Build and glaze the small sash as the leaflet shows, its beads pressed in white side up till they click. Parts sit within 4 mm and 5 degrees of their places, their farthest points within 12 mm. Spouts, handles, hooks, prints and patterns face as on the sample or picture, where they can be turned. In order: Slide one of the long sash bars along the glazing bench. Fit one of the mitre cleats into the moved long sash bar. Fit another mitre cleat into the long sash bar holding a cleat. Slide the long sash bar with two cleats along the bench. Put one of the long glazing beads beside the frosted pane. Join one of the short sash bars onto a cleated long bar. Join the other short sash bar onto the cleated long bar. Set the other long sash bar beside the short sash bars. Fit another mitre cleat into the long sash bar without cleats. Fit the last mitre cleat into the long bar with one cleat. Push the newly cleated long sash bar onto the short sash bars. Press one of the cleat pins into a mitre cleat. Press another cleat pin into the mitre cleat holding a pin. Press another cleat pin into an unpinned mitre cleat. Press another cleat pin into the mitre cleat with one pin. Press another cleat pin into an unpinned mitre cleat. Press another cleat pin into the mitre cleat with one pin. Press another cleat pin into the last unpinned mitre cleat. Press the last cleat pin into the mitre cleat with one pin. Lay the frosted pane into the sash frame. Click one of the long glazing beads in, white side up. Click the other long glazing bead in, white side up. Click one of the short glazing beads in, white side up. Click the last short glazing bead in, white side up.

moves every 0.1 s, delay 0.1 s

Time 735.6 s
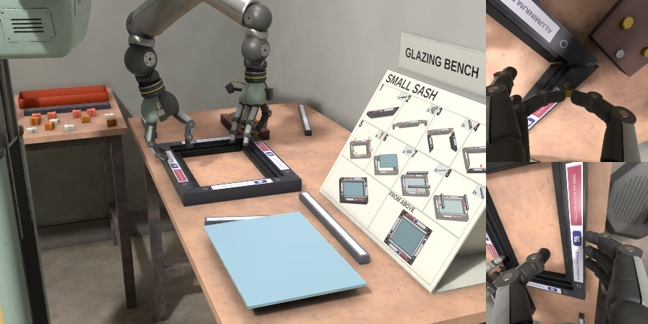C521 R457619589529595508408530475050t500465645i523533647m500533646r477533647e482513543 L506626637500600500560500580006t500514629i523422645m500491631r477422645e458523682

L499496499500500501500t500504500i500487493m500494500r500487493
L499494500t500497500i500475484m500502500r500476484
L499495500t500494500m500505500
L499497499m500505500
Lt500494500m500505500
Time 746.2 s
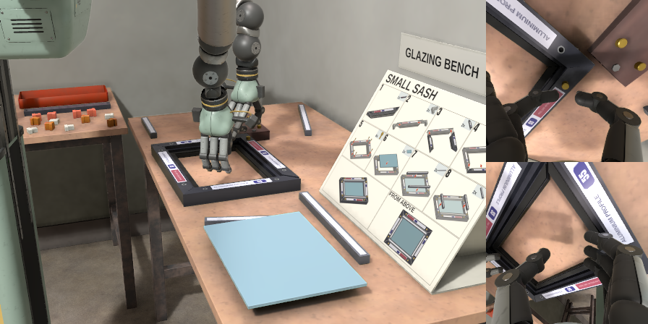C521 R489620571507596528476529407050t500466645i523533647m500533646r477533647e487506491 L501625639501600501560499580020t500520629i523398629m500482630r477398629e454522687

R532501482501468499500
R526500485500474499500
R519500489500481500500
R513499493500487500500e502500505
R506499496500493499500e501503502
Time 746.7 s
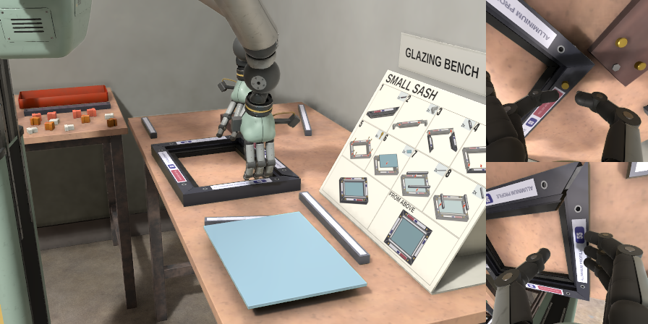C521 R506621562492595529526530408050t500466645i523533647m500533646r477533647e486506487 L501625639501600501560499580020t500520629i523398629m500482630r477398629e454522687

R502500498e501503503 Le501504498
Re501501502
hold
R499498500
R500503499 L499501499
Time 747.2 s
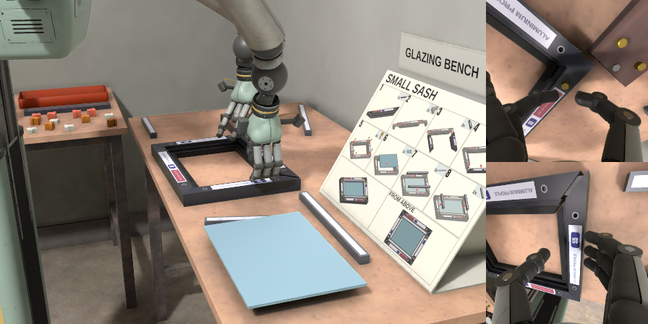C521 R507621561491595528532530410050t500466645i523533647m500533646r477533647e486506488 L501625640501600501560499580020t500520629i523398629m500482630r477398629e454523687

R502512499500501500500 L498507498
R503518499 L498511497500499501500
R503517501500501500500 L498512498
R501512503500501499500 L498510498t500498500m500503500
R498505505500501499500 L498505499t500496500m500505500
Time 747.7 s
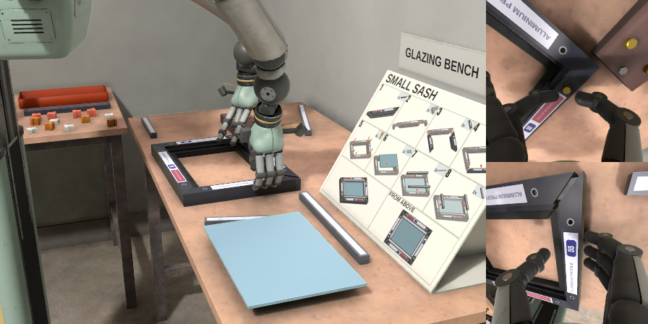C521 R509627561491595528530530410050t500466645i523533647m500533646r477533647e486511490 L501629639500600501559499580020t500520629i523398629m500482630r477398629e455525686

R496501507 L499501500t500496500
R497499507 Lt500496500m500505500
R497499505 Lt500496500m500505500
R498499503 L499499499m500505500
R499499501r500499499 Lt500496500m500505500
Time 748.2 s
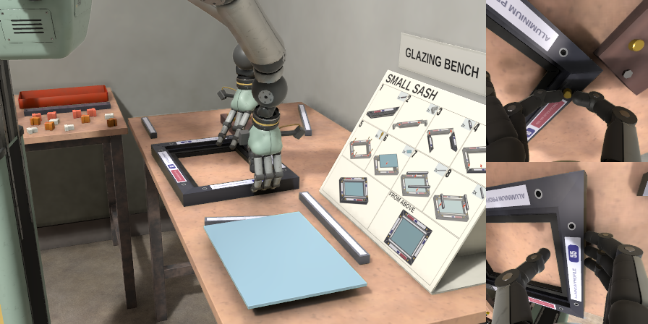C521 R508629564492596528530529409050t500466645i523533647m500534646r477534647e487512492 L501631639500600501559499580009t500515629i523398629m500488631r477398629e455526685

Rm500499500 Lt500500499m500502499
Lt500498498i500503502m500505497r500501501
R500498498 Li500502501m500502498
R501495495 Lt500500501i500499499m500500501r500499500
R501489493r500499500 Lm500499501
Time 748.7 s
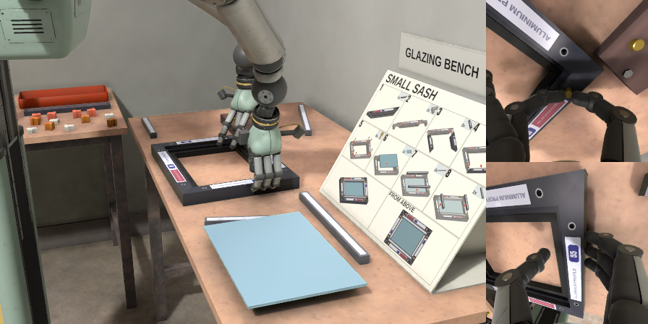C521 R508628564492596528530530409050t500465645i523533647m500533647r477533646e487511491 L501631639500600501559499580006t500515629i523400631m500491630r477398630e455526685

R500481495 Lt500501501i500498499m500498501
R499479498 L499497500t500502500
R499483500 L499492500t500503500m500497500
R498489500 L499486500t500505500m500494500
L499482499t500505500m500493500
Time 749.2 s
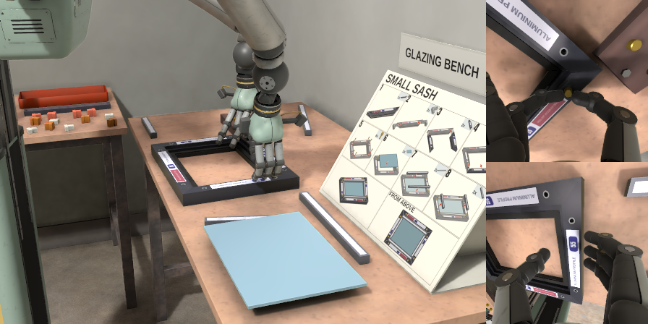C521 R509620563492596528530530409050t500465645i523533647m500533647r477533646e486507489 L501630639500600501559499580010t500516629i523397629m500489631r477398630e455526686

L499483499t500503500
L499487499
L497492504
L496495515
L494497528
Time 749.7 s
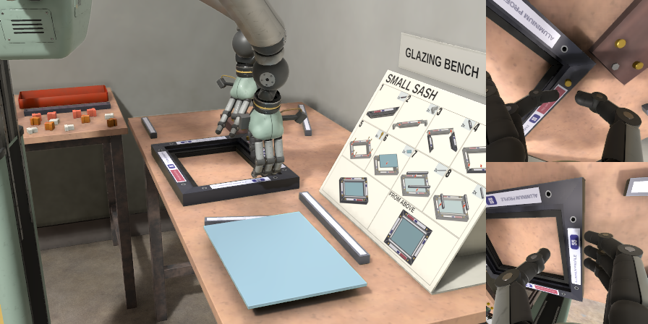C521 R509619563492596528530530409050t500465645i523533647m500533647r477533646e486506489 L500623639500600501559499580020t500520629i523397629m500482631r477398630e454522688

L490496542e478492521
R499499500 L488496551m500500499e473490524
L488496555
L488496554499500500500
L488495553
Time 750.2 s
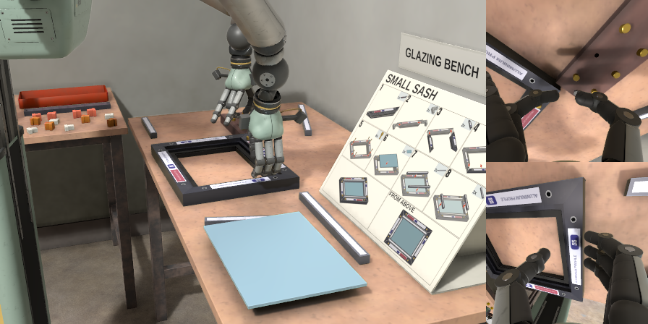C521 R509619563492596528530530409050t500465645i523533647m500533647r477533646e486506489 L496621663500600501559499580021t500520629i523397629m500482631r477398630e440518699

L489499548
L491506539
L494511528
L497513514
L498511504
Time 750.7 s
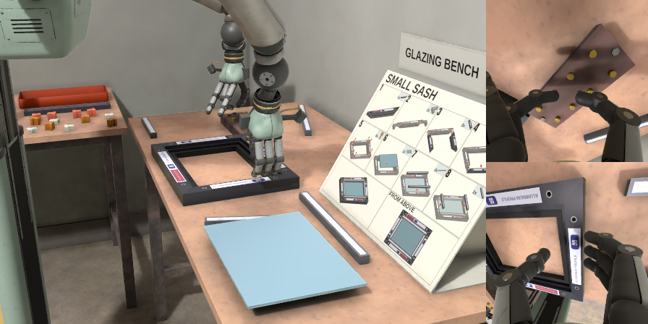C521 R509619563492596528530529409050t500465645i523533647m500533647r477533646e486506489 L491623687500600500560500580021t500520629i523397629m500482630r477398630e428518706

L499505499500501500500
hold
hold
R499499499
L498501499
L497506499501499500500
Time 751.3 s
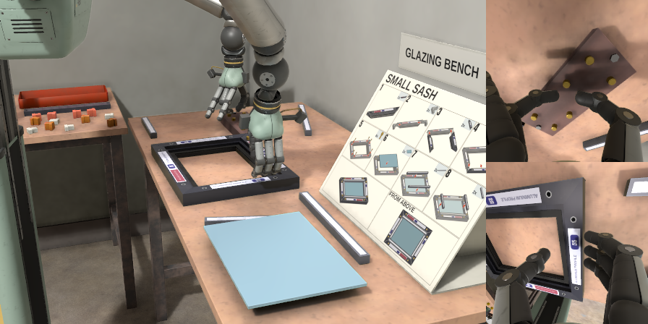C521 R509619563492596528530530409050t500465645i523533647m500533647r477533646e486506489 L491626688500600500560500580021t500520629i523397629m500482630r477398630e428519706

L496510499
L497511499501500500500
L498509499t500496499m500503500
L499504498t500495499m500505500
hold
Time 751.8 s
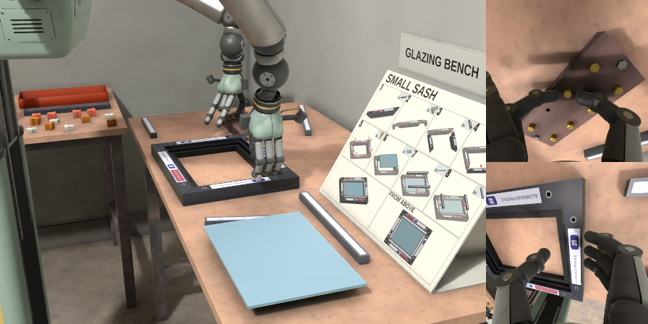C521 R509619563492596528530530409050t500465645i523533647m500533647r477533646e486506489 L490631688500600501560499580020t500520629i523397629m500482630r477398630e429521706

L499499499t500496500m500505500
Lt500497500m500505500e505498498
L499499499t500497500m500505500
Lt500496500m500505500
Lt500500499m500502499
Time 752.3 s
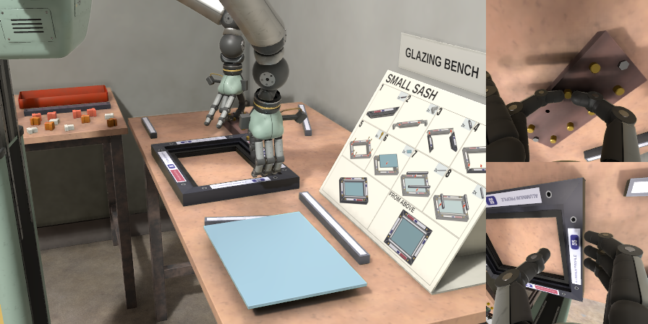C521 R509619563492596528530530409050t500465645i523533647m500533647r477533646e486506489 L490632688500600501560499580008t500515629i523397629m500489631r477398630e430520705

L499498499t500498498i500502502m500504497r500502501
L499497499i500504503r500503503
L499494499t500496499i500504503m500505498r500503503
L499489499t500496498i500503503m500506497r500502501
L499485499i500506505r500503502
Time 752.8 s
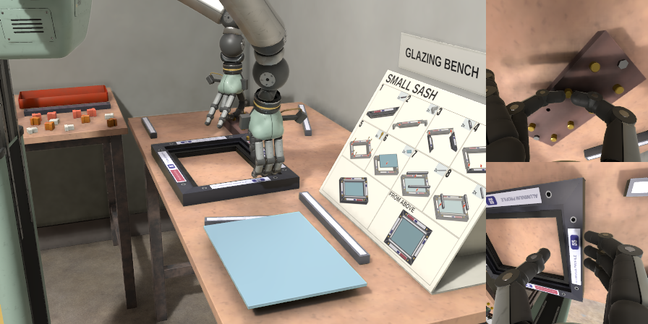C521 R509619563492596528530529409050t500465645i523533647m500533647r477533646e486506489 L490631688500600501560499580006t500514629i523401632m500491630r477402633e429520706

L499482499t500495497i500506505m500508496r500502502
L499484499r500501500
L499488499t500494496m500509495
L499493495500499500500t500493496m500510494r500502501
L499496487500498500500i500501501m500511494r500507504
